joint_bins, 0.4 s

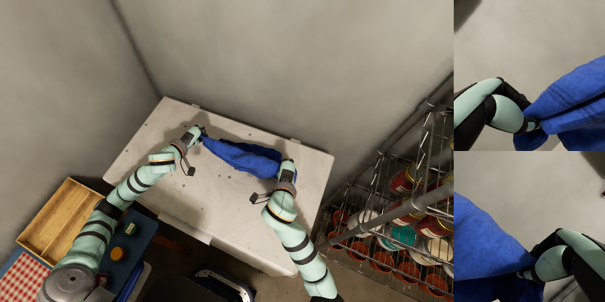R joints 50 29 -30 108 29 -88 72, 609 -105 253, 55 4 -83, 83 7 55, 0, tips 13 32 106, 17 41 105, 7 41 106. L joints 41 37 -17 111 37 -78 57, 611 199 256, 56 -6 -83, -82 9 -56, 0, tips 11 -30 105, 18 -41 105, 4 -42 106. Torso joints 277. Base. Camera 262 -119 966, 40 27 -88, 42 -90 -8

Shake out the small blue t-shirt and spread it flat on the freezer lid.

128 128 128 128 128 128 128 0 128 128 128 128 128 128 128 128 128 164 192 55 130 127 156 200 1 128 128 128 128 128 128 128 128 128 129 128 128 128
